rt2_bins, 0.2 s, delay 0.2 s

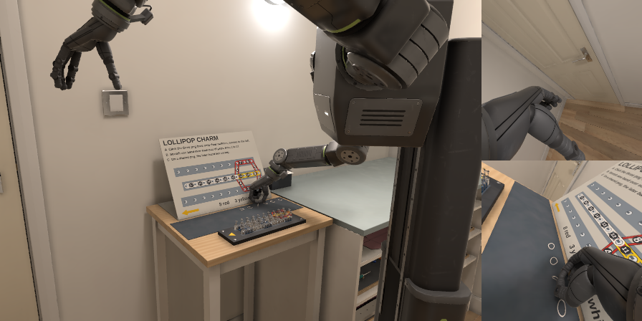R 260 -526 9, -1 7 -100, 100 3 0, 0, tips 14 36 92, 16 44 93, 6 36 62, -8 34 55, -18 33 50. L 568 70 461, 0 0 -100, -100 0 0, 81, tips 13 10 103, 18 -89 104, 3 -89 105, -11 -90 102, -24 -88 86. Base. Camera 238 682 466, 7 -97 -23, -100 -8 1

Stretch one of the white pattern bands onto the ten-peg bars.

0 128 128 135 128 128 128 255 128 128 128 128 128 128 128 128 126 128 128 127 129 128 127 128 128 128 128 128 128 0 128 128 128 128 128 128 128 128 128 128 128 128 128 128 128 128 128 128
